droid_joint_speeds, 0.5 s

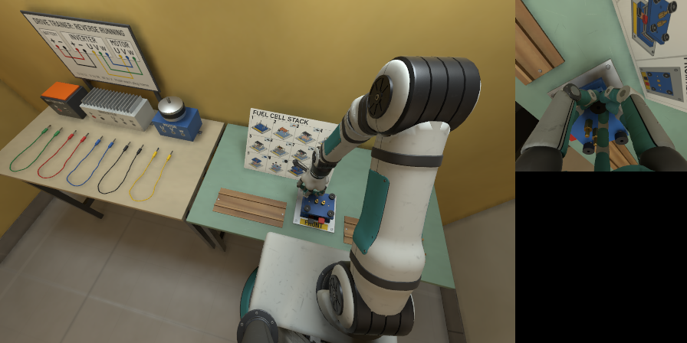R joints -12 35 127 0 17 94, 450 85 87, 0 0 -100, 14 -99 0, 16, tips 0 -16 144, 10 -7 143, 10 9 143, -8 18 146, -8 -18 142. Torso joints 838. Base. Camera 11 206 909, 50 13 -86, 25 -97 0

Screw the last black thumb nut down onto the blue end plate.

[0.00, -0.02, 0.01, 0.00, 0.01, 0.00, 0.96, -0.003, -0.038, 0.024, 0.035, -0.027, 0.030, 0.054, 0.018, 0.033, -0.017, 0.064, 0.042, -0.041, -0.035, 0.034, 0.000, 0.001, 0.000, 0.001]
